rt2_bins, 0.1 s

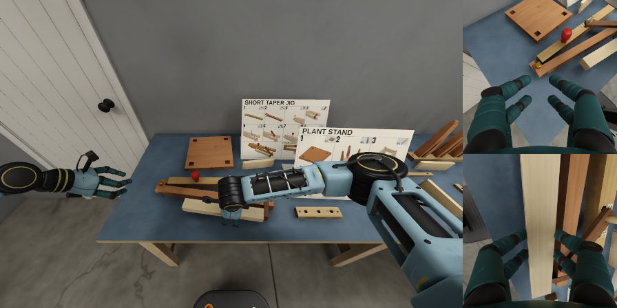R 395 -2 60, 25 -1 -97, 96 -14 25, 35, tips 19 -25 130, 19 26 131, -19 26 130, -19 -25 131. L 441 368 173, 49 -42 -77, -65 -76 0, 26, tips 19 21 131, 19 -21 131, -19 -21 131, -19 21 131. Base. Head 0 45. Camera 134 2 616, 70 0 -71, 0 -100 0

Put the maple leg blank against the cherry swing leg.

0 129 128 121 128 128 128 208 128 128 128 128 128 128 128 128 128 128 128 128 128 128 128 128 128 128 196 128 128 128 128 128 128 128 128 128 128 128 128 128 128 128 128 128
